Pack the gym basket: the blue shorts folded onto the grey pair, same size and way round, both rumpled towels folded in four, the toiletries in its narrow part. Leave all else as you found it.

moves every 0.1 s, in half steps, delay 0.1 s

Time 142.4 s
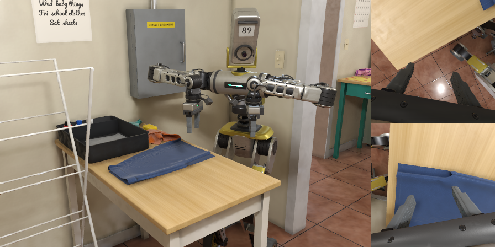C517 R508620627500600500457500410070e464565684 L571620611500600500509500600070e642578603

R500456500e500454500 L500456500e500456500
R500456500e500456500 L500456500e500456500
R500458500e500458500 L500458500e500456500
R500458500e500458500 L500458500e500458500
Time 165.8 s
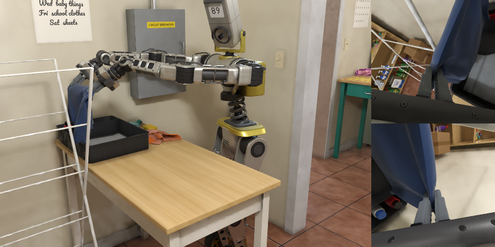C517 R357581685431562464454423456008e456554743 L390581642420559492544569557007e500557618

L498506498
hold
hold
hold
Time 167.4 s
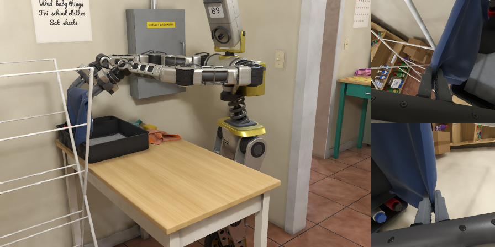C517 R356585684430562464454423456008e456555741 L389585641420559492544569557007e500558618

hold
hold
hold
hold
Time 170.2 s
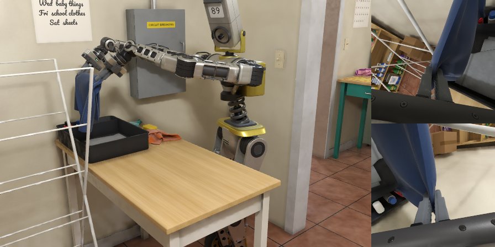C517 R366569692436569466447429453008e459547751 L399569649425565493550564558007e501549617

R498534498e499514504 L498536498
R498536500 L498536500
R498536500500500500500 L498536498
R498536498500500498500 L498534498500500500500e499510496
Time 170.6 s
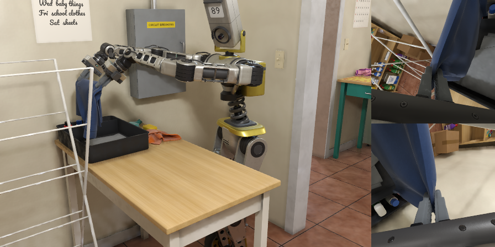C517 R365577692436570467447429453008e458549751 L398577649425566493551564558007e500553616

R498536498 L498536498
R498534498 L498532498
R498520500 L500520498
L500504500500500500500
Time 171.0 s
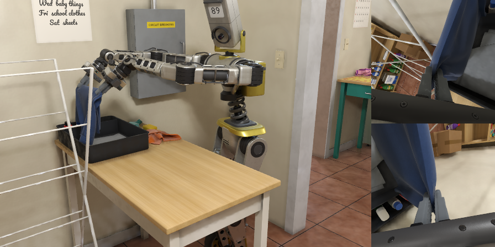C517 R365585691437570467446430453008e458553751 L398585648425566493551563558007e500556615

hold
hold
R500500500
hold
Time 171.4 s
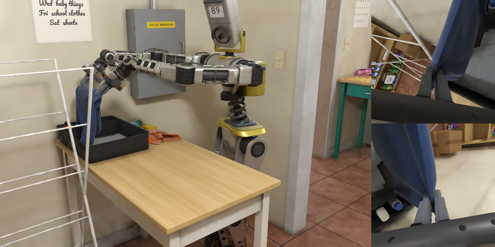C517 R365585692437570467446430453008e458553751 L398585648426567493551563558007e500557615

hold
hold
hold
hold
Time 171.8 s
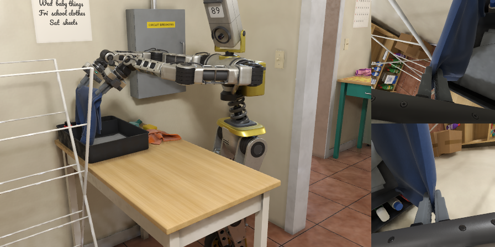C517 R365585691437570467446430453008e458553751 L398585648426567493551563558007e500557615

hold
hold
hold
hold
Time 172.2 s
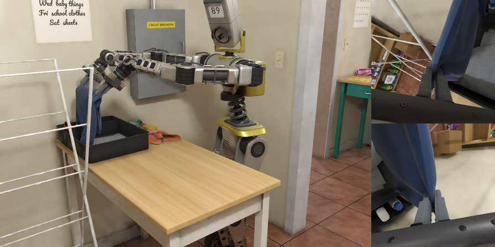C517 R365585691437570467446430453008e458553751 L398585648426567493551563558007e500557615

hold
hold
hold
hold
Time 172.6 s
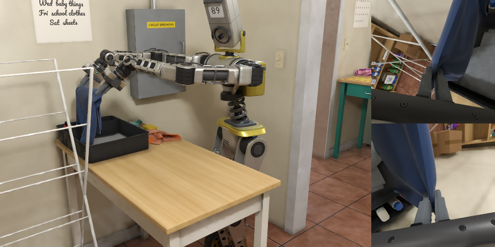C517 R365585691437570467446430453008e458553751 L398585648426567493551563558007e500557615

hold
hold
hold
hold
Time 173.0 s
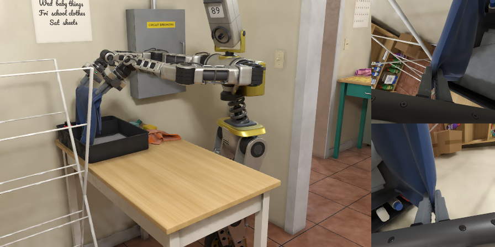C517 R365585691437570467446430453008e458553751 L398585648426567493551563558007e500557615

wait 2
R498500500 L500500498
R491504493500500502500 L491504491499500504500
R484508485497500506500 L482508483499500506500
R479510481497500508500 L479512479499498506500
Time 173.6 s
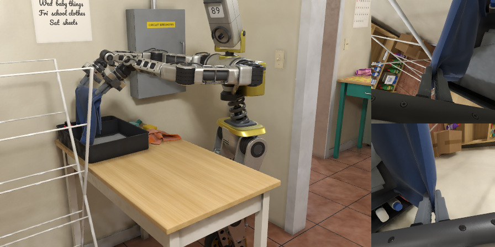C517 R364585691437570467447430453008e458553750 L397585648425566493551564558007e500557615

R479510481497500508500 L479510481501498508500
R478510482497500508500 L481508481501500508500
R480512483497500508500 L483512481499500508500
R487520490 L488520488
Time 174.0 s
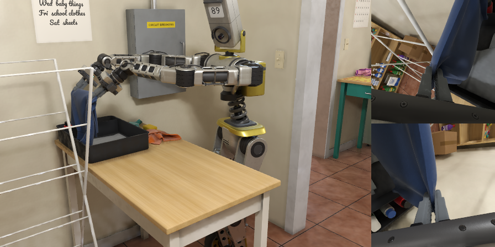C517 R359588687434566465450426455008e456556745 L393588643422562493547566558007e500559616

R494530497 L497528495
R498532502 L500530500
R502534502 L504532501
R511530510503500496500 L511530508502500498500
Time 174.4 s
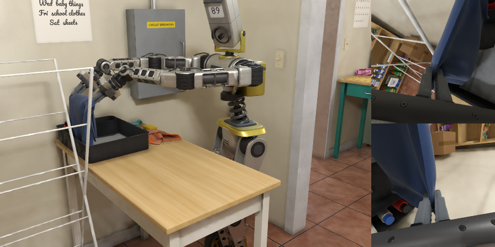C517 R358594685433565464452425455008e456559743 L391593642421561492546567558007e500563616

R522530518503500492500 L520530515505502495500
R525528520504500490500e504498527 L526528518504502490500
R525530520504500490500e502498525 L528528518504502490500
R524528518504500490500 L525528520505502491500
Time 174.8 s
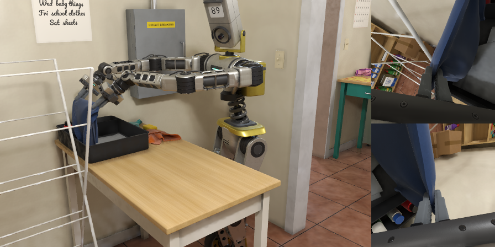C517 R361600688436569466448428453008e457561747 L395600644423564494549564559007e501566614

R525530520504500488500 L526530518505500491500
R525528520504498488500 L526526518505500493500
R525528520504498490500 L526530518503502492500e503508492
R524528518504500490500 L526530518504502490500e501504496
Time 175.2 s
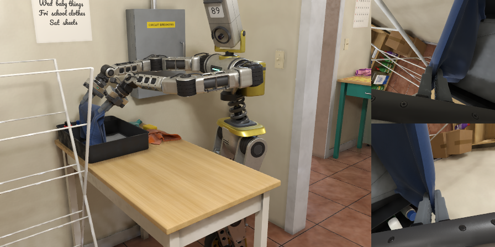C517 R367607692442575467443434451008e458562752 L400607649428569497554559561007e501569612

R523530520504500488500 L525528520505502491500
R526530518504500488500 L525528520506502489500
R526530518506500489500 L526530518506502487500
R525532520506498487500 L525532520506504487500
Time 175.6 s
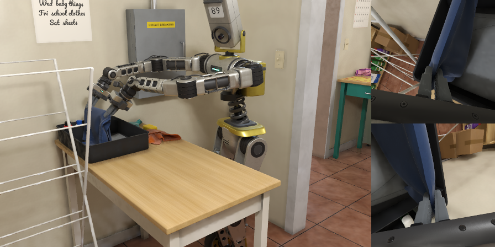C517 R372613696448580469438440450008e459563756 L406613653433574501559552562007e502571612

R525532520506498487500 L525532520506504489500
R526530518506500487500 L526530518506502489500
R526532518506500487500 L526530518508502487500
R525532520506500487500 L525532520508502485500
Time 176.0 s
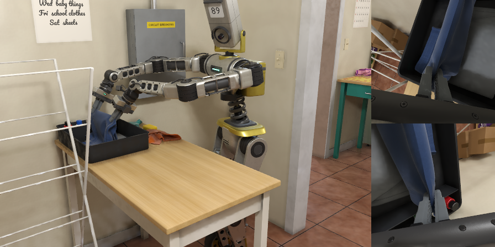C517 R377619700456585472433448447008e459564758 L410619657439579505564545562007e502574612

R525532520506500487500 L525532520506502487500
R525530520504500486500 L528532518506502487500
R526528518504500488500e503500509 L526528518506504487500
R515516510503500492500 L514516512503502492500
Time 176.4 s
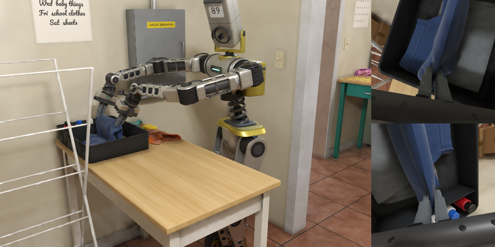C517 R383627705465591476428458444007e460566760 L417627661449585511569534564007e503577613

R504504503 L505506505
hold
hold
hold
